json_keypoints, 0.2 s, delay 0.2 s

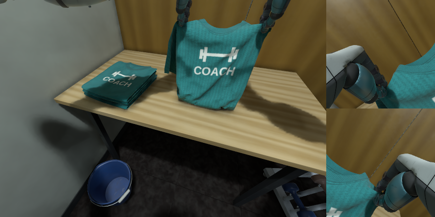R 753 -372 330, 39 -16 -91, 86 -28 42, 0, tips 22 42 153, 30 63 155, 6 62 154. L 859 -113 329, 39 -16 -90, -81 41 -43, 0, tips 20 -42 153, 30 -58 153, 6 -59 154. Base. Head -3 44. Camera 259 -4 431, 72 -4 -70, -5 -100 0
{"right": {"points": [706.5, -353.1, 438.9, 744.4, -368.9, 325.7, 761.7, -374.5, 334.0], "thumb": [21.9, 42.3, 153.4], "index": [30.2, 63.2, 154.8], "middle": [5.7, 62.0, 153.9]}, "left": {"points": [811.9, -94.1, 437.9, 851.2, -109.3, 325.1, 867.4, -117.5, 333.6], "thumb": [19.6, -42.1, 153.5], "index": [30.3, -58.2, 153.3], "middle": [5.7, -59.3, 153.7]}, "base": [0.0, 0.0, 0.000], "head": [-0.052, 0.769]}

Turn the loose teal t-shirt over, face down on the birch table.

{"right": {"points": [707.7, -353.1, 438.0, 745.4, -368.9, 324.7, 762.7, -374.5, 333.0], "thumb": [22.9, 61.3, 147.3], "index": [29.1, 50.4, 149.6], "middle": [6.3, 56.4, 151.0]}, "left": {"points": [813.1, -94.2, 437.0, 852.2, -109.3, 324.1, 868.3, -117.5, 332.6], "thumb": [23.6, -61.9, 147.2], "index": [29.1, -48.4, 149.0], "middle": [6.0, -55.0, 151.8]}, "base": [0.1, -0.1, 0.000]}
